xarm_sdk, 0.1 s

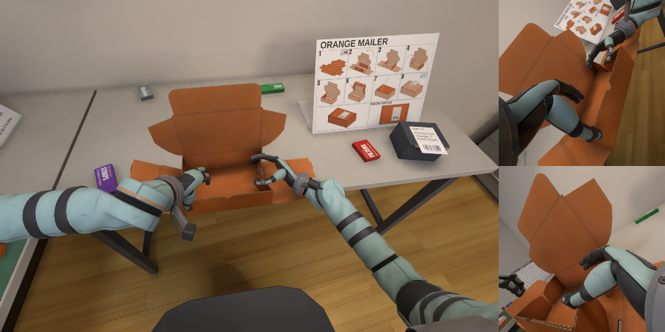R 467 -86 79, 0 100 -4, 100 0 9, 60, tips 14 3 104, 18 76 105, 4 76 105. L 391 65 115, 16 0 -99, -83 54 -14, 62, tips 13 -2 105, 18 -76 105, 4 -77 105. Base. Head -8 49. Camera 106 -10 587, 59 -10 -80, -15 -99 1
right.set_servo_cartesian([466.9, -86.4, 78.6, 114.1, -84.1, 156.0])
right.set_gripper_position(634)
right.move_thumb(13.7, 3.2, 104.0)
right.move_index(17.6, 75.8, 105.2)
right.move_middle(4.0, 76.1, 105.5)
left.set_servo_cartesian([391.4, 65.0, 115.1, -172.0, 5.0, -122.1])
left.set_gripper_position(656)
left.move_thumb(12.6, -1.8, 104.6)
left.move_index(17.6, -76.1, 105.4)
left.move_middle(3.6, -77.2, 105.0)
base.move(0.0, 0.0, 0.0)
head.move(-8.5, 48.5)

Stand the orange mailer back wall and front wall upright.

right.set_servo_cartesian([467.0, -88.0, 67.7, 108.0, -85.3, 162.3])
right.set_gripper_position(545)
right.move_thumb(11.9, 8.5, 105.1)
right.move_index(17.6, 70.8, 106.2)
right.move_middle(3.0, 73.1, 105.5)
left.set_servo_cartesian([391.6, 95.3, 114.8, -172.5, 8.1, -130.1])
left.set_gripper_position(651)
left.move_thumb(12.8, -1.9, 104.2)
left.move_index(16.9, -76.6, 105.4)
left.move_middle(3.6, -77.1, 105.2)
base.move(0.0, 0.1, 0.0)
